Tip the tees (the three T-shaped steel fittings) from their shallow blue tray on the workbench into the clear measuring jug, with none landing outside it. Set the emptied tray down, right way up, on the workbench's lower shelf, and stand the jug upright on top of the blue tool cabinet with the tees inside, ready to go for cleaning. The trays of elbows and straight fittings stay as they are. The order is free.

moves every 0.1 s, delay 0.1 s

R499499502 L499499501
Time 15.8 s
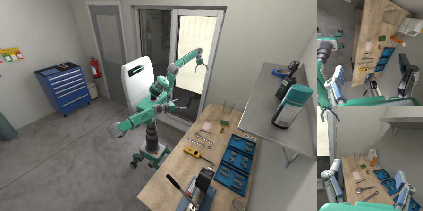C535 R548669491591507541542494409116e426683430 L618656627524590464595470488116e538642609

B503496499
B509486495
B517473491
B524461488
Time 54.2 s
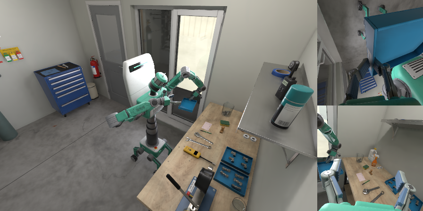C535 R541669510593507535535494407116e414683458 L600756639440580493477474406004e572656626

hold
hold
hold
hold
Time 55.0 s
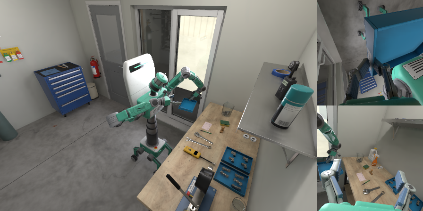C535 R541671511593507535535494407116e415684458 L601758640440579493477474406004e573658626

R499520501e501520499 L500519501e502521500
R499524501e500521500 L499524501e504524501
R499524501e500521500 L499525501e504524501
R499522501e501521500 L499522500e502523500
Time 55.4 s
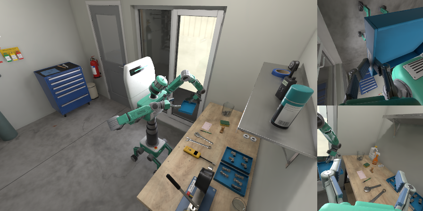C535 R541681511593507535535494407116e415692458 L601768640440579493477474406004e574666626

R499520501e502521499 L500519500e501522500
R499519501e502521499 L499518501e501521500
R499519501e501520499 L499519501e501521501
R499518501e501520500 L499519501e501521501
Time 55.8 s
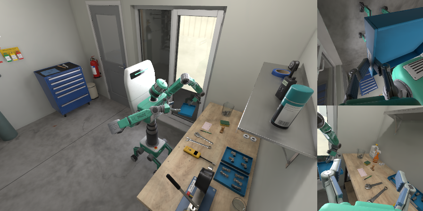C535 R541691511593507535535494407116e414701458 L601778640440579493477474406004e574676626

R499519502e502520500 L500519501e501521500
R499519502e502521499 L500518501e501521500
R499519501e502521499 L499518500e501521500
R499519500e501520500 L499519500e501521500
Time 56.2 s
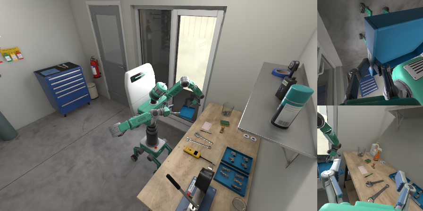C535 R541700511593507535535494407116e414710458 L601786640440579493477474406004e574685626

R499520501e501520500 L499520501e502522500
R499519502e502520500 L500519501e501522500
R499519502e502521499 L500519501e501522501
R499519501e502521499 L499519501e501521501
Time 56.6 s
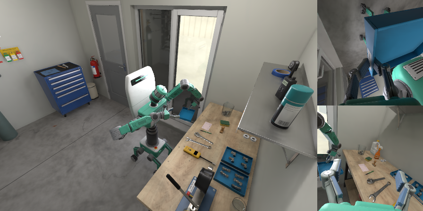C535 R541709511593507535535494407116e414719459 L601796640440579493477474406004e574694626

R499518500e502520499 L499518500e501520500
R499518501e502519500 L500517500e501520500
R499518501e502519500 L500517501e501520500
R500516501e502519500 L499516501e499519500
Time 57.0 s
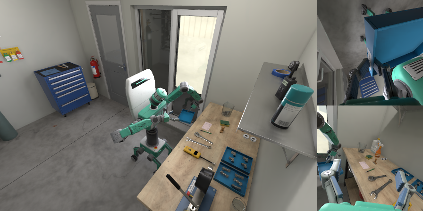C535 R541717511593507535535494407116e414728458 L601804640440579493477474406004e574702626

R500511501e503518499 L499511501e497517500
R499506501e503512499 L499505501e498511500
Le501504501
L500499500
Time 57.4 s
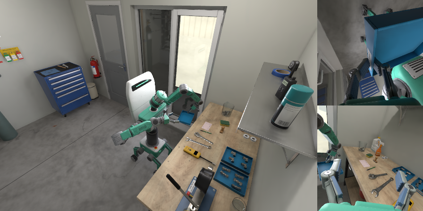C535 R541722511593507535535494407116e415735458 L601809640440579493477474406004e573709626

hold
hold
hold
L499511500499499500500
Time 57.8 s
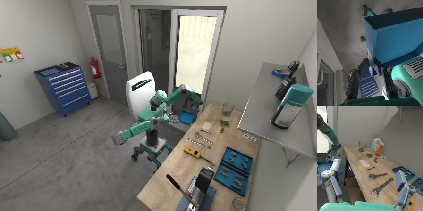C535 R541722511593507535535494407116e415735458 L601809640440579493477474406004e573709626

L498525500499497500500
R500499502 L498539499499496500500
L498546498499496500500
L498550498499495499500e530528500
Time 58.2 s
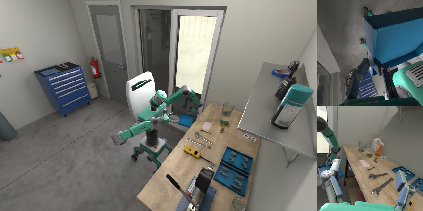C535 R541722511593507535535494407116e415735458 L600822639440579490481473406004e579713627

L498551499499495499500
L498551498499495499500
L499551498499495499500
L500548497499493499500
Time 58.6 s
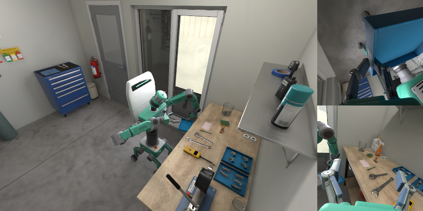C535 R541722511593507535535494407116e415735458 L600845638441579485488473404004e592726628

L501545496499490499500e524534508
L504541494499486499500
L506538492499484499500
L507536492500483500500
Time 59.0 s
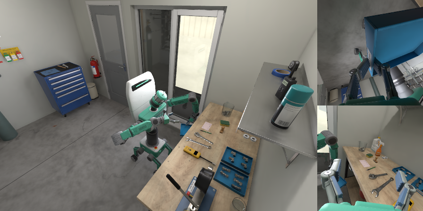C535 R541722511593507535535494407116e415735458 L601865636445580475505473404004e603741632

L508535492500482500500
L508535491499481499500
L508535492499481499500
L508535492499482499500e510531515
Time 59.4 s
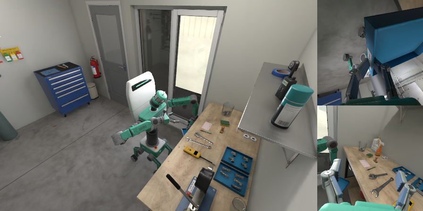C535 R541722511593507535535494407116e415735458 L605881632453579461530473409004e610755639

L508534491499482499500
L507534491499482499500
L508535492500481499500
L508535492500481499500
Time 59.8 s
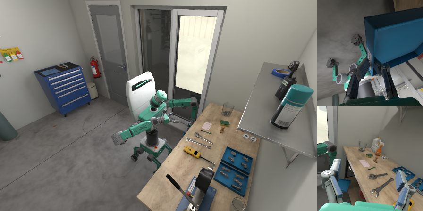C535 R541722511593507535535494407116e415735458 L608897628466580450554473420004e614769646

L509534491499482499500
L513531488499483499500e500532510
L519528485500483499500e499530501
L527525479500484499500
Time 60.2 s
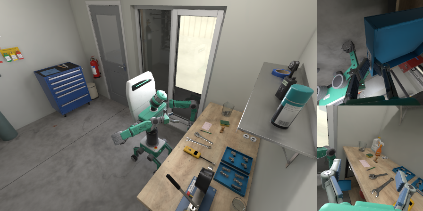C535 R541722511593507535535494407116e415735458 L613913623480580443574474438004e615784652

L533522474499485499500
L538518471499487499500
L540517470500487499500
L540517469500486498500
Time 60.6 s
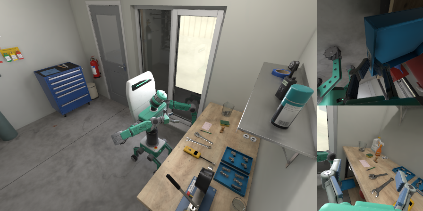C535 R541722511593507535535494407116e415735459 L628923613492580440585474455004e613796648

L540517469500486498500
L538517472499487499500
L535517474499489499500
L528517479500493498500
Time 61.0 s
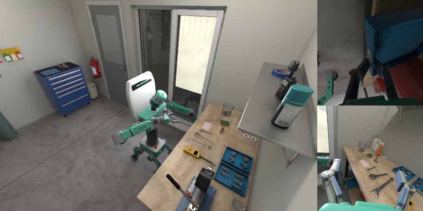C535 R541722511593507535535494407116e415735459 L645932601504580440593475473004e609809639

L521517483500496498500
L513515489
L507513493e483531495
L503509496e487524498
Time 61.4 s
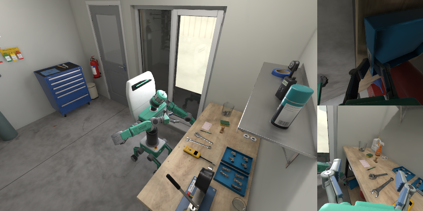C535 R541722511593507535535494407116e415735459 L653940595508580440594474478004e602825634

L500506497
L500501499
hold
hold
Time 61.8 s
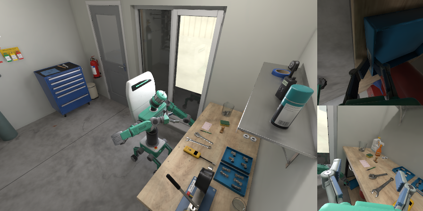C535 R541722511593507535535494407116e415735458 L654942594509580440594473478004e598832634

hold
L498501500500500499516
L498500500
L498492500
L498482501
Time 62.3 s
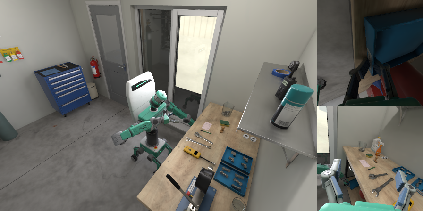C535 R541722511593507535535494407116e415735458 L654942594510580440594472478004e598831634

L497470502
L491465505501501500500
L484462510501502501500
L478460515501503502500
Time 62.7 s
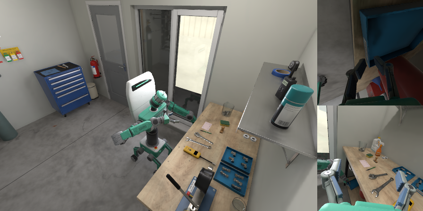C535 R541722511593507535535494407116e415735459 L652932595510580441593472478022e607814634

L472461520501503502500e514449518
L467461524502504502500e510450520
L465462525502504502500e506452522
Re501497501 L465462524501504502500e503456524
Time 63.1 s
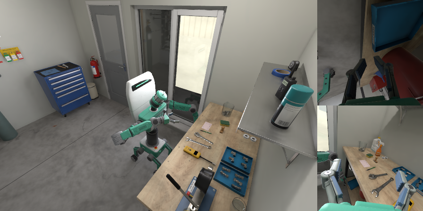C535 R541722511593507535535494407116e415735459 L641916603506581442593474474022e614790643

L466462524501505503500e500460523
R499499500 L468460523502505503500e497459521
L474456519502504502500e494455514
L479453515502504502500
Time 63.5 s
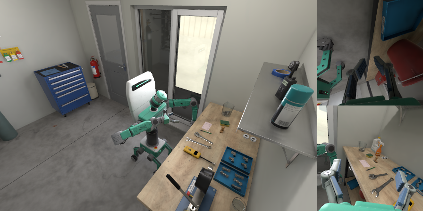C535 R541722511593507535535494407116e415735459 L627899613501582443592477468022e614771655

L486449510502505503500
L492446506502505503500
L494444504502505503500e480447474
L494444504502505503500e476449470
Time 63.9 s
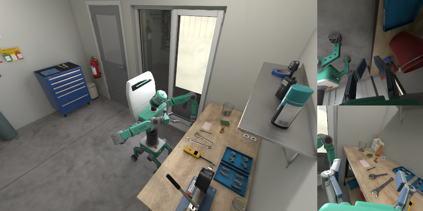C535 R541722511593507535535494407116e414735459 L620878617495584446591481462022e609749655

L495443504502505502500e473452470
L495443504502505502500
L495444504502505503500
L495444504502505503500
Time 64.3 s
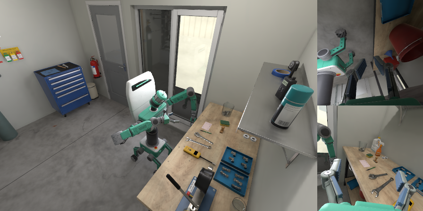C535 R541722511593507535535494407116e415735459 L618854619489585448588484456022e597728645

L495444504502505502500
L495447504502504502500e464472479
L496454503502504503500e470479481
L497463503502503502500e477485487
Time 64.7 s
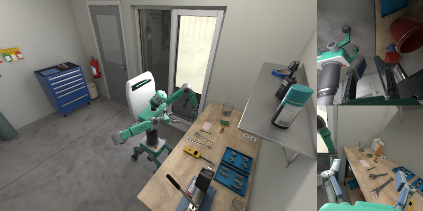C535 R541722511593507535535494407116e415735459 L616831620484586451586488450022e581712637

L499478502501502501500
hold
L500499501
hold
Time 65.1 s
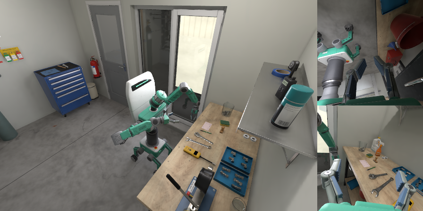C535 R541722511593507535535494407116e415735459 L615821621481586453584490447022e575708634

hold
hold
L500498501
L500498502
hold
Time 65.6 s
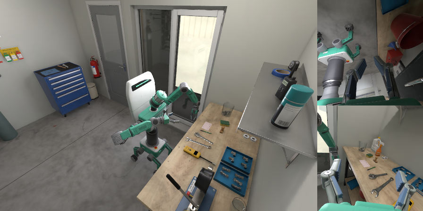C535 R541722511593507535535494407116e415735459 L615822621480586453584490447022e575708634

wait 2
R499498501 L499498500
R499495501e502498498 L499495500e501497499
R499490501e502493498 L500490501e501492499
R499486501e502487499 L500486501e502488499
